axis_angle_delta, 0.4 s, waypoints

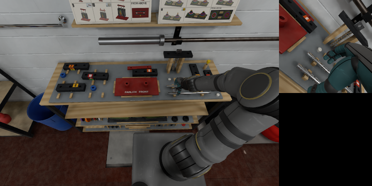R 446 -71 157, 0 0 -100, 100 0 0, 64, tips 13 1 104, 18 77 105, 3 77 105. Base. Head 0 57. Camera 6 161 786, 54 0 -84, 0 -100 0

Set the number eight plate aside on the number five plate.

position: 0.5 -0.1 -0.2; rotation: 0.06 0.97 0.22 0.4; gripper: 6.4; thumb: 0.0 0.0 0.0; index: 0.0 -0.1 0.1; middle: 0.0 -0.1 0.0
base: 5.1 -2.1 2.0
head: -0.1 -0.1
